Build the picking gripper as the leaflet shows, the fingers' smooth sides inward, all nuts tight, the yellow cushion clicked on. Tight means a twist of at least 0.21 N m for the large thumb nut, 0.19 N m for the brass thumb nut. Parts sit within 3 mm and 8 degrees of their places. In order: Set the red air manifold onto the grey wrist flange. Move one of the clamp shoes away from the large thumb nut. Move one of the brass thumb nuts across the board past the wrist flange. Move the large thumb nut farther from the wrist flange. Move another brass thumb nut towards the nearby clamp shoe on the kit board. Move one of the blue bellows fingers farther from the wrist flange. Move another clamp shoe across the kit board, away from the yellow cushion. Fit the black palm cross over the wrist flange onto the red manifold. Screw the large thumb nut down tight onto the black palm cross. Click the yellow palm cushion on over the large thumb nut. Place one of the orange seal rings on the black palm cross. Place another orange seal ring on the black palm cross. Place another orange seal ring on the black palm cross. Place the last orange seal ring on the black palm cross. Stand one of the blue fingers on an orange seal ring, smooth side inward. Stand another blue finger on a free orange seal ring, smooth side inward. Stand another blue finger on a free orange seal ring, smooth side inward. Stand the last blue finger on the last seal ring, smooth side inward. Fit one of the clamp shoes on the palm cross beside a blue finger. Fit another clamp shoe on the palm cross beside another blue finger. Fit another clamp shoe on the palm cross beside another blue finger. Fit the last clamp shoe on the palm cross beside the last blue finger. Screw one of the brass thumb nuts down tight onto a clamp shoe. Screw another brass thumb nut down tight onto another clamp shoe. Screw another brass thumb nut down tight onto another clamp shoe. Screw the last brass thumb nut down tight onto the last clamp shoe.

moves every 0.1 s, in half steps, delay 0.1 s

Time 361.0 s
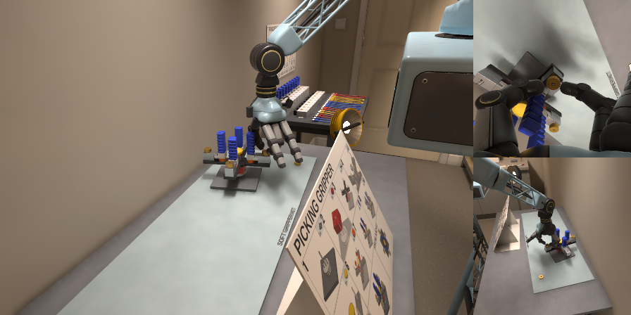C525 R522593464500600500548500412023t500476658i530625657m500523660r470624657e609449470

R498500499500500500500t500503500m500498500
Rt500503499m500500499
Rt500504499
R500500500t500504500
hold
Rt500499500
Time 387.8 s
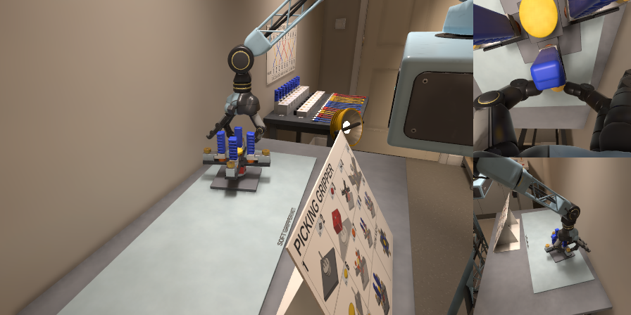C525 R506596494500600500412500547030t500474658i530622659m500527661r470624657e592453473

R463500487
R466498456e468492499
R492498451e492486498
R519498472
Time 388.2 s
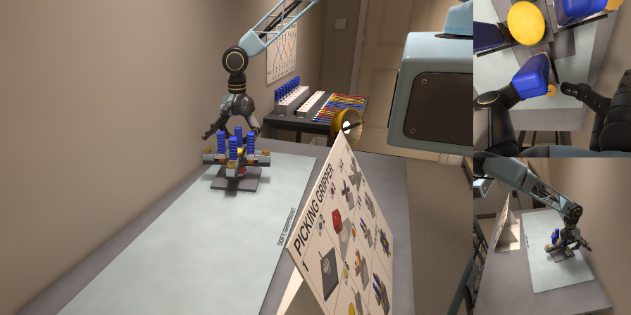C525 R500596491500600500412500547028t500473658i530622659m500524660r470624657e589455474

R538500514
R535500542e531506500
R528502542e525510501
hold
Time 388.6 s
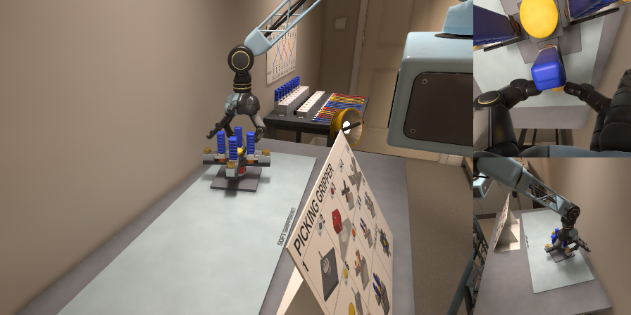C525 R506596494500600500412500547031t500474658i530622659m500528661r470624657e592453473

Rm500495499
Rm500498500
hold
hold
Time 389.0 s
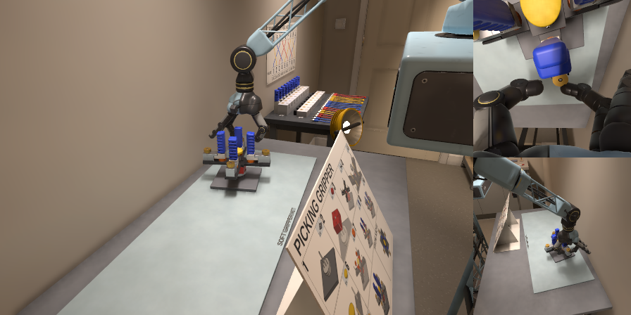C525 R507596495500600500412500547027t500474658i530622659m500524660r470624657e594454473

R482498508
R464498513
R456500488e468508502
R466500459m500501500e477498500
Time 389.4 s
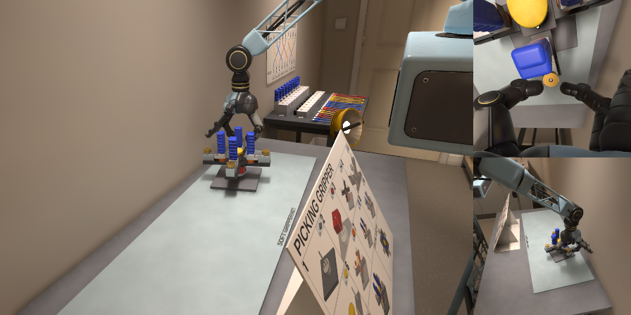C525 R503596496500600500412500547026t500474658i530622659m500523660r470624657e591455474

R492498451
R517498471
R538502511
R535500542e532510501
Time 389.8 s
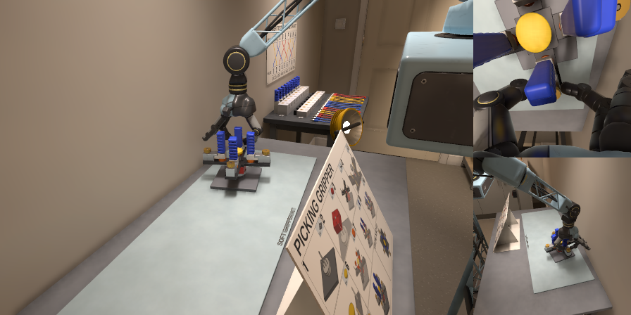C525 R503596489500600500412500547028t500473658i530622659m500524660r470624657e589453473

R508500549
R481502528m500495498
R463498487m500498499
R468498456e470490499
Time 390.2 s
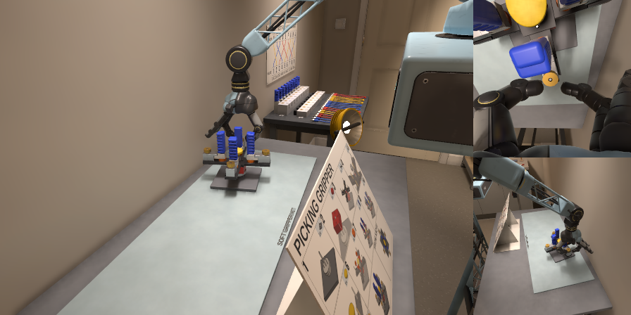C525 R503596496500600499412500547027t500474658i530622659m500524660r470624657e591455474

R492498451e492488498
R516500473e515490498
R535500512e529496499
R534500541e528506500
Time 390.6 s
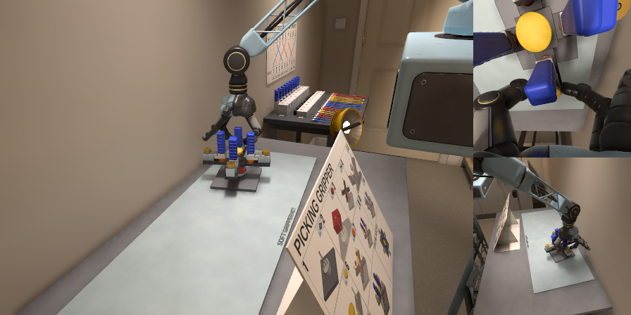C525 R503596489500600500412500547028t500473658i530622659m500524660r470624657e589453473

R509500547e508514502
R483502529e486514503
R463500487e471502501
R466500456t500498500m500502500e472494500
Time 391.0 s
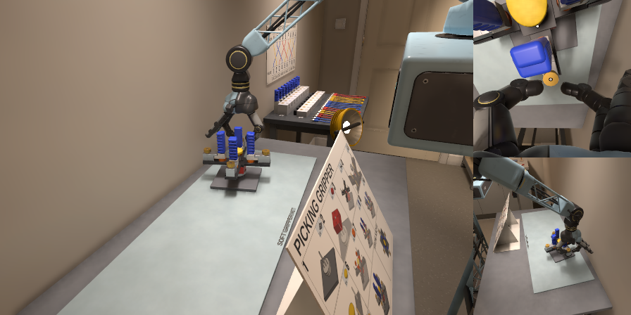C525 R503596497500600499412500547027t500474658i530622659m500524660r470624657e591455474

R485498459t500498500
R504498481502494501500
R515496502500468500500
R513492510500438500500e521506501
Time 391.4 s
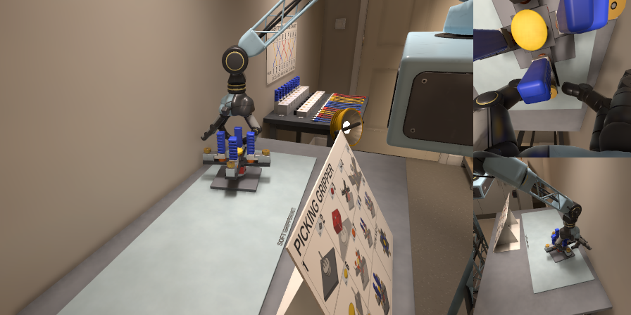C525 R501596490500600500410500544031t500471658i530622659m500526660r470624657e588454473

R507488511500420500500e525510501
R506490510500422500500t500503500i500503497m500498500e522512502
R505492508500450500500t500506500m500495500e513508501
hold
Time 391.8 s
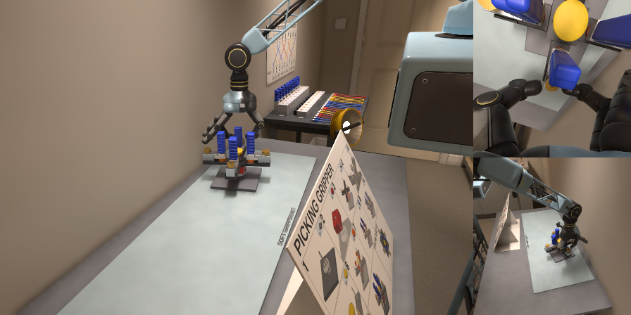C525 R503593493500600500400500493029t500472658i530622660m500525660r470624657e593455474

Rt500504500i500503497m500495500
Rt500503500m500495500
Rt500503500m500495500
Rt500503499m500499500
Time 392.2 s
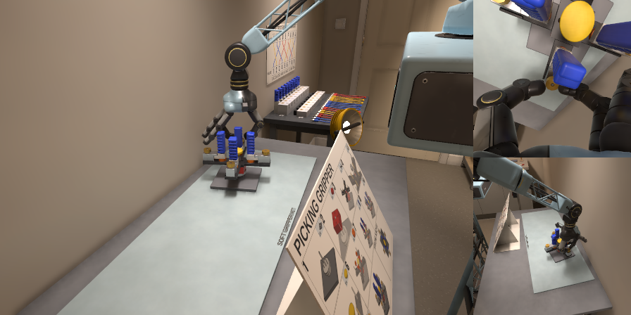C525 R503593493500600500401500490019t500477658i530621660m500520660r470624657e593456474

Rt500504500m500501500
Rt500504500m500501500
Rt500499499m500498499
Rt500504497i500502498m500488495r500497503
Rt500509494i500498501m500480489r500493506
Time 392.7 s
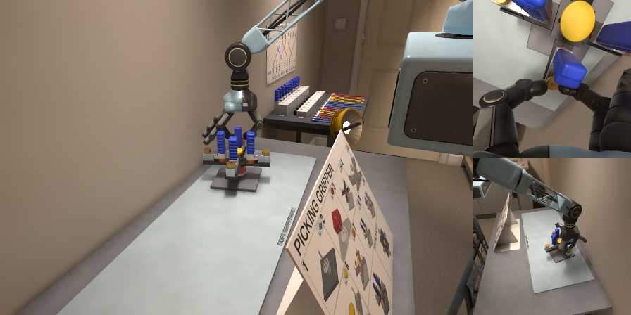C525 R503593493500600500400500490017t500480658i530621660m500521661r470624657e593455474

R500500500500504500500t500514491i500495504m500475485r500493506
R502500501500532500500i500494505r500492506
R502500501500564500500t500515491i500495504r500492506e489488498
R500500500500582500500i500496503r500492506e489490498
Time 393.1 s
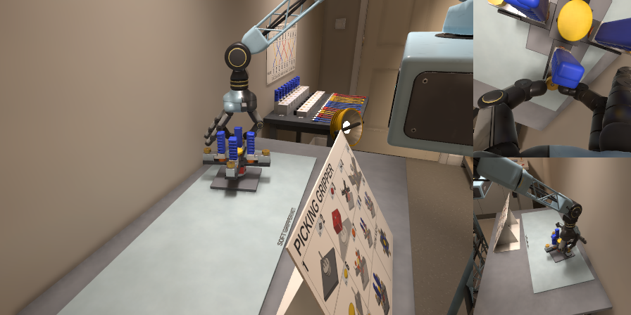C525 R503593493500600500400500498017t500480658i530613667m500520660r470617664e593455473

R500500500500586500500r500492505
R500500500500586500500i500498501r500492505e486482496
R499500502500578500500r500493504
R499500502500550500500i500499500r500493504
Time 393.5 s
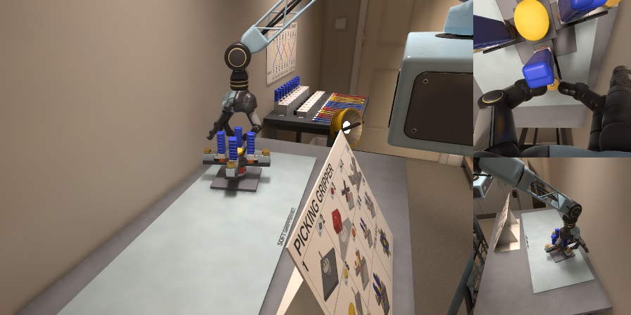C525 R503593493500600500416500555017t500480658i530609670m500520660r470607670e590452473

R501500503500520500500i500496502m500475485r500494503
Ri500494503r500495502
Ri500493504r500496502
Rt500511493i500496502m500480489r500498501
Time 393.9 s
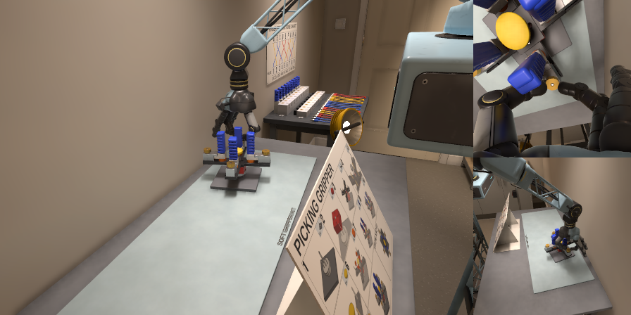C525 R503593493500600500431501572016t500480658i530605672m500520661r470599675e588450473

Rt500504498i500501499m500493497r500501500
Rt500499500i500504498m500501500r500502499
hold
Rt500499500m500502500
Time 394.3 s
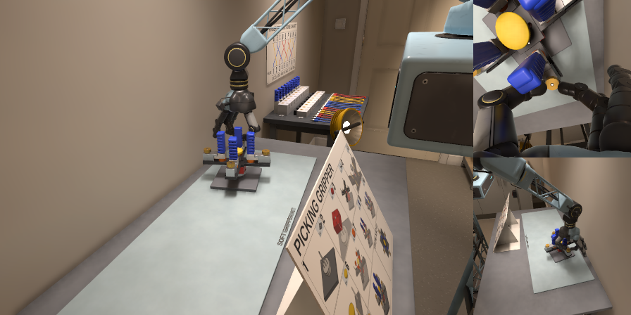C525 R503593493500600500431500572017t500479658i530603672m500519661r470599675e588450472

Rt500498500m500502500
Rt500496500m500504500
Rt500493500i500507496m500506500r500509495
Ri500513491r500516490
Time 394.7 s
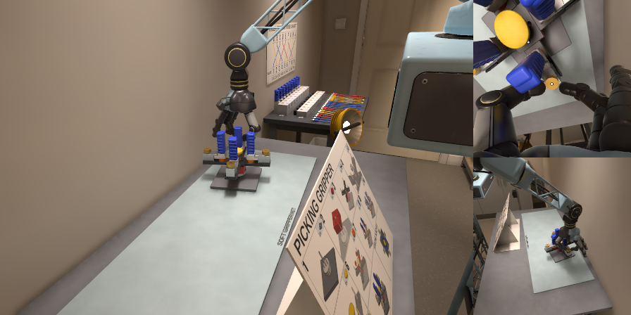C525 R503593493500600500431500572023t500476658i530606671m500523661r470599674e588450473

Rr500516490
Ri500510492r500515489
Rt500499500i500509492r500510492
Ri500508493r500507494
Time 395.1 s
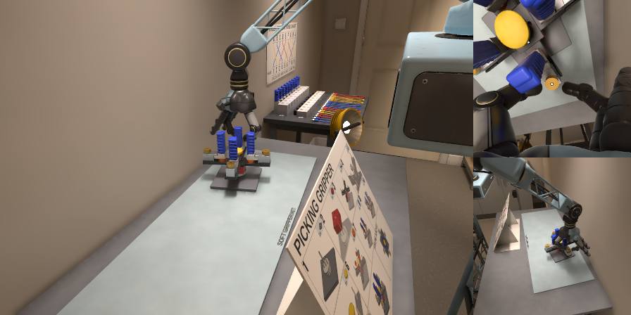C525 R503593493500600500431500572032t500472658i530618663m500527661r470619662e588450473

hold
R498500499500496500500i500505496m500500499r500502498
R501500498500474500500i500505496e511510502
R501500498500450500500i500503497r500501499
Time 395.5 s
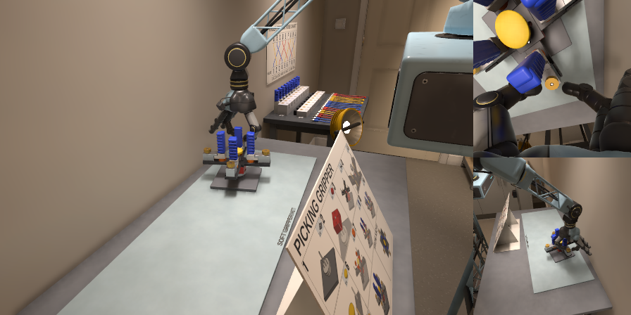C525 R503593493500600500429500570032t500471658i530623659m500527660r470624658e588450473

R503500499500436500500e514518504
R498498499500436500500t500502500m500499500
R498500499500460500500t500505500m500495500
R500500500500484500500
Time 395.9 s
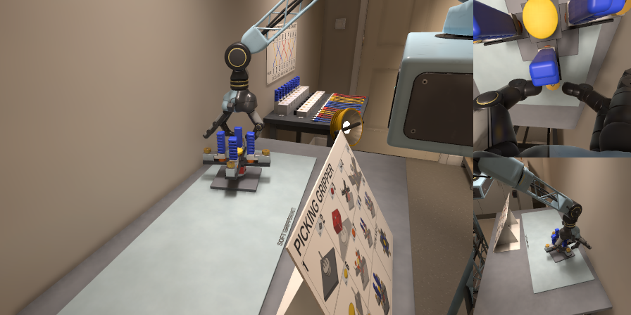C525 R503593493500600500406500534031t500472658i530621660m500526660r470624657e591453473

Rt500504500m500495500
Rt500503500m500495500
Rt500503500m500495500
Rt500503499m500495500
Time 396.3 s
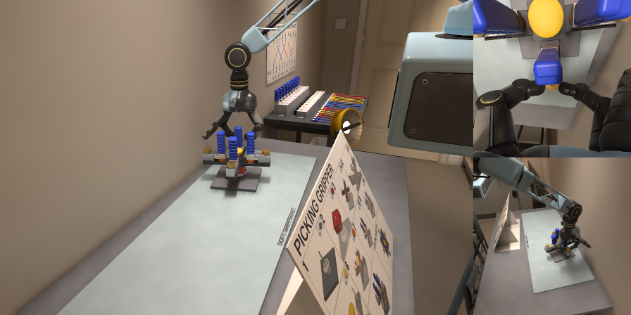C525 R503593493500600500405500531020t500477658i530621660m500520660r470624657e591453473

Rt500504500m500501500
Rt500504500m500501500
Rt500504500
Rt500499500m500499500
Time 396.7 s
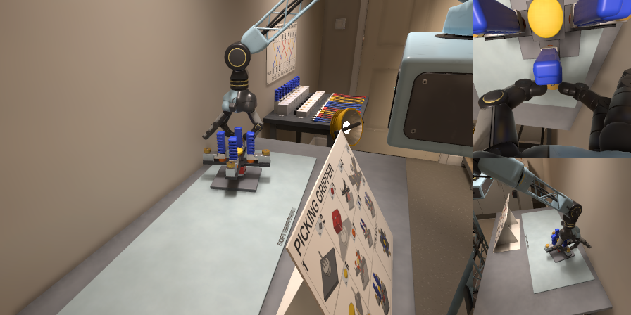C525 R503593493500600500405501532017t500480658i530621660m500520660r470624657e591453473

Rt500504497i500502498m500490495r500497503
Rt500509494i500498501m500481490r500493506
Rt500514491i500494504m500475485r500493506
R500500500500504500500i500493505r500492506
R500500500500524500500t500515491i500496503r500492506e500498500
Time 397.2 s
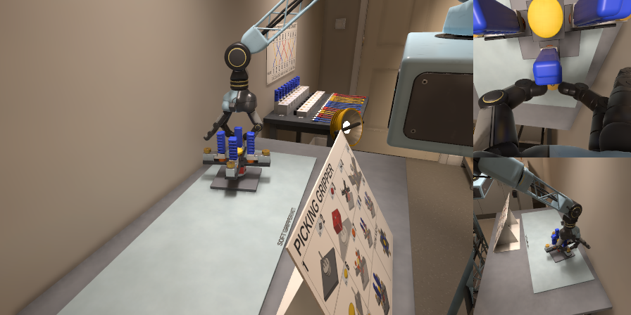C525 R503593493500600500405501532016t500480658i530615665m500520660r470619662e591453473

R500500500500544500500i500499501r500492506
R500500500500556500500i500501500r500492505
R500500500500556500500r500492505e492488498
R500500500500536500500r500492505
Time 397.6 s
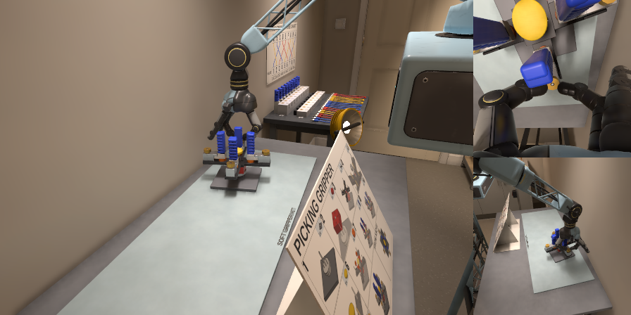C525 R503593493501600500416501555015t500480658i530608670m500519660r470610669e590451473

Ri500497502r500492505
hold
hold
Rt500508496i500499500m500487494r500500499
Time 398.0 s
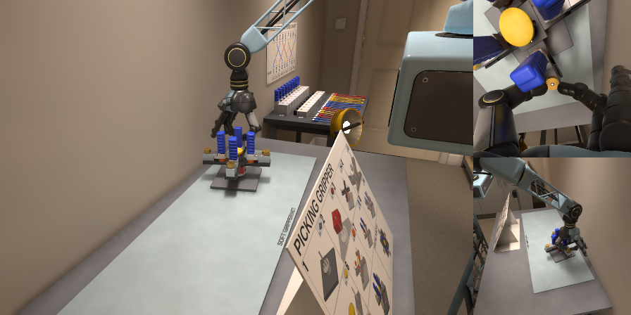C525 R503593493501600500426501567015t500480658i530606671m500519660r470600674e589451473

Rt500499500i500502498m500499500r500503498
Ri500503498m500501500
Rt500499500r500502499
Rt500498500m500502500
Rt500497500i500503498m500503500r500504498
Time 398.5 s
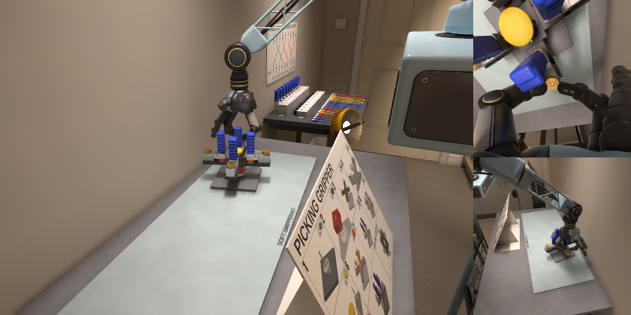C525 R503593493501600500426501567016t500480658i530608670m500519660r470602673e589451473

Rt500494500i500509493m500506500r500513492
Rt500493500i500512491m500506500r500516489
Ri500512491r500514490
Ri500508493r500511492
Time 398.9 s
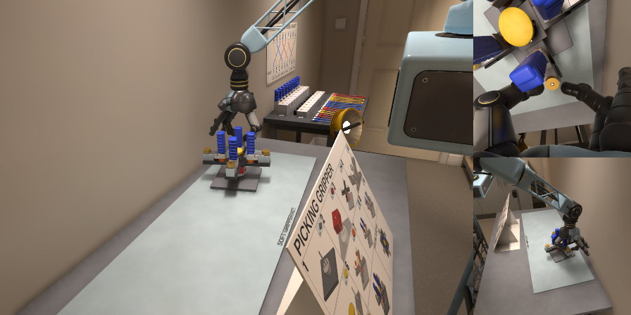C525 R503593493500600500426501567028t500474658i530618663m500525660r470615665e589451473

Rr500507494
Ri500503498
Rr500503497
hold
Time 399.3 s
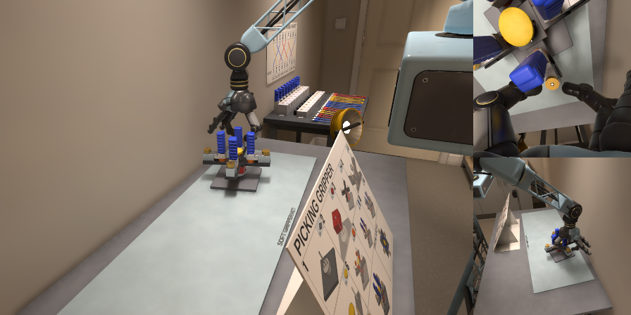C525 R503593493500600500426501567031t500472658i530624657m500526660r470621661e589451473

R501498498500490500500
R501498498500468500500r500505496
R500498500502462501500t500504500m500496500r500503497e509506501
R500500500500476500500t500505500m500495500
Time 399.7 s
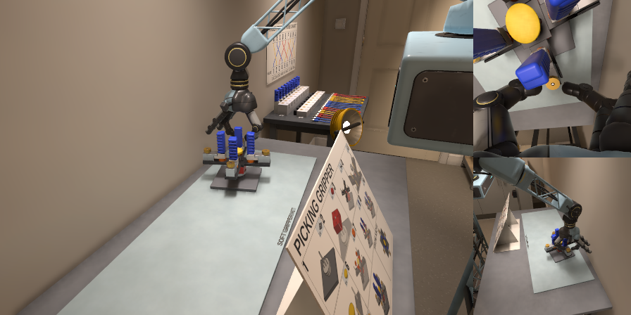C525 R503593493500600500417501556031t500471658i530624657m500526660r470624658e589451473

Rt500505500m500495500
R498500499500500500500m500495500
R498500499t500503500m500495500
Rt500503500m500495500
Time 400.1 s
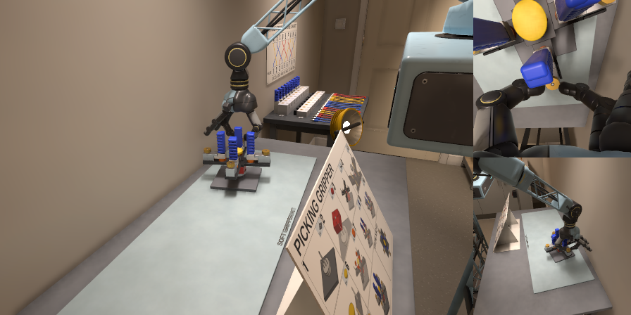C525 R503593493500600500414500551020t500476658i530624657m500520660r470625657e590452473

Rt500504500m500499500
Rt500504499m500500499
Rt500504499
Rt500501498m500494497r500499501
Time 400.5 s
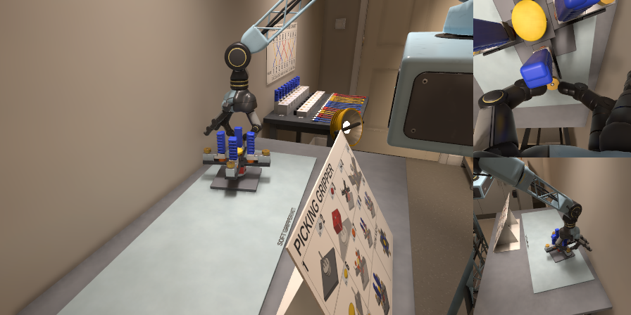C525 R503593493500600500414500551017t500480658i530624657m500520661r470625657e590452473

Rt500507495i500494505m500484492r500494505
Rt500512492i500493506m500476486r500493506
R500498500500512500500t500514492i500492506m500474485r500492506
R500498500500530500500i500492506r500492506
R500500500500546500500t500515491i500492506r500492506e494494499
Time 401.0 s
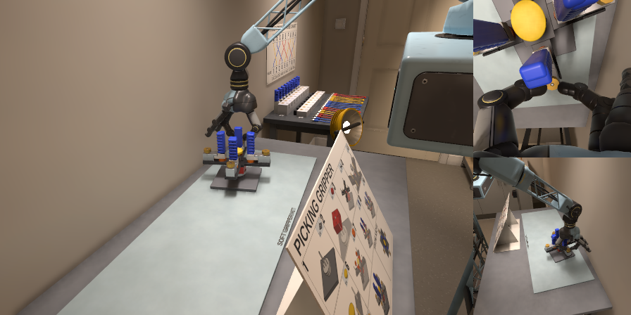C525 R503593493500600500416500554016t500479658i530618663m500519661r470618662e590452473

R503500499500552500500i500492505r500492505
R503500499500540500500i500492505r500492505
R503500499500520500500i500492505r500492505
Ri500492505r500492505
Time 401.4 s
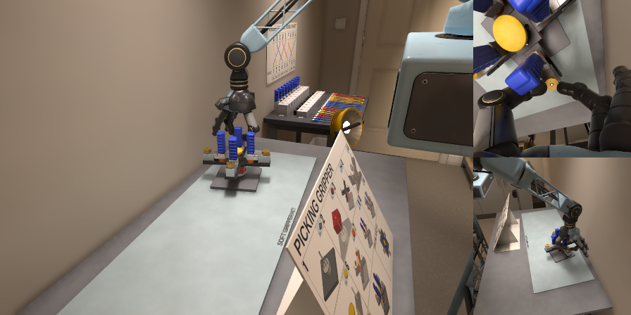C525 R503593493500600500436500577015t500480658i530608669m500518661r470608669e588450472

Ri500492505r500492504
R503500499500502500500i500494503r500493503
Rr500494503
Rt500508496i500500499m500487493r500499500
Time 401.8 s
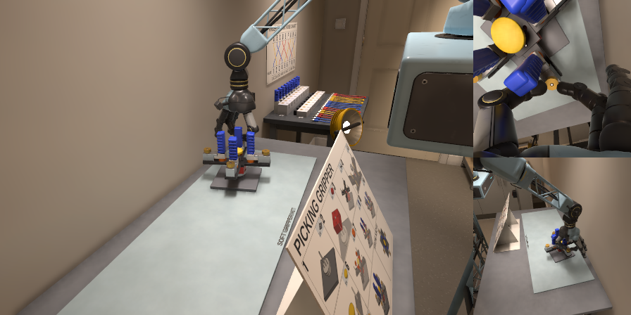C525 R503593493500600500438500578015t500480658i530599675m500518661r470598675e588449472

Rt500499500i500503499m500499500r500504498
Ri500503499m500501500
Rr500503499
Rt500498500m500501500
